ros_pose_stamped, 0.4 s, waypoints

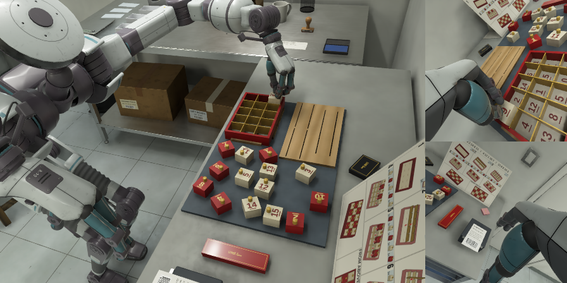R 590 -416 284, -1 0 -100, 100 0 -1, 119, tips 21 -14 152, 30 130 154, 6 130 155. L 736 396 86, -3 -2 -100, -81 59 1, 0, tips 22 -47 153, 33 -67 155, 9 -67 154. Base. Camera 957 -644 765, -33 69 -65, 93 36 -9
right_pose: {position: {x: 0.5904, y: -0.4161, z: 0.2838}, orientation: {x: -0.707, y: -0.707, z: 0.004, w: 0.004}}
right_gripper: {position: 0.1190}
right_thumb: {thumb_x: 0.0213, thumb_y: -0.0136, thumb_z: 0.1519}
right_index: {index_x: 0.0299, index_y: 0.1296, index_z: 0.1536}
right_middle: {middle_x: 0.0058, middle_y: 0.1303, middle_z: 0.1545}
left_pose: {position: {x: 0.7365, y: 0.3958, z: 0.0856}, orientation: {x: 0.455, y: -0.890, z: 0.004, w: 0.018}}
left_gripper: {position: 0.0000}
left_thumb: {thumb_x: 0.0215, thumb_y: -0.0466, thumb_z: 0.1527}
left_index: {index_x: 0.0332, index_y: -0.0671, index_z: 0.1547}
left_middle: {middle_x: 0.0087, middle_y: -0.0667, middle_z: 0.1539}
base: {forward: 0.0000, left: 0.0000, turn_left: 0.000}

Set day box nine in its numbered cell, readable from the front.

right_thumb: {thumb_x: 0.0212, thumb_y: -0.0135, thumb_z: 0.1519}
left_pose: {position: {x: 0.7365, y: 0.3959, z: 0.0754}, orientation: {x: 0.455, y: -0.890, z: 0.004, w: 0.018}}
left_thumb: {thumb_x: 0.0224, thumb_y: -0.0533, thumb_z: 0.1509}
left_index: {index_x: 0.0323, index_y: -0.0634, index_z: 0.1534}
left_middle: {middle_x: 0.0088, middle_y: -0.0643, middle_z: 0.1530}
base: {forward: 0.0001, left: 0.0001, turn_left: 0.000}
